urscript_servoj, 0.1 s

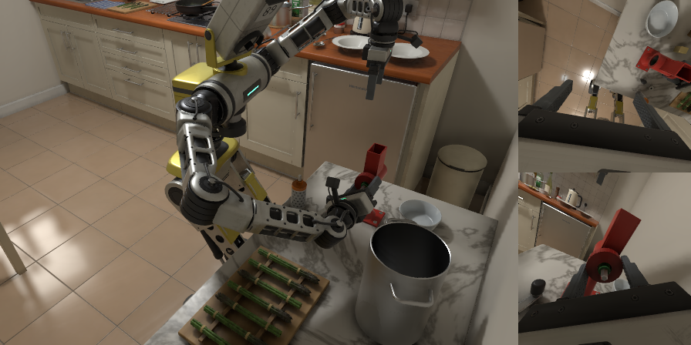R joints 81 57 -104 88 15 51 21, 496 -128 934, 18 98 0, 76 -14 64, 58. L joints 131 24 -106 81 -54 98 -126, 445 106 1104, 0 0 -100, 0 -100 0, 110. Torso joints 326. Base. Camera 586 -954 1539, -35 73 -58, 91 42 -1
servoj([1.4086, 0.9919, -1.8234, 1.5402, 0.2606, 0.8870, 0.3651]) # right
rq_move(120) # right
servoj([2.2890, 0.4180, -1.8555, 1.4066, -0.9370, 1.7141, -2.2023]) # left
rq_move(0) # left
set_torso([0.326])
set_base([0.000, 0.000, 0.0000])

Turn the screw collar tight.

servoj([1.4807, 0.9755, -1.9333, 1.5370, 0.3319, 0.9018, 0.7909]) # right
rq_move(131) # right
servoj([2.2863, 0.4209, -1.8571, 1.4154, -0.9396, 1.7071, -2.1990]) # left
set_torso([0.329])
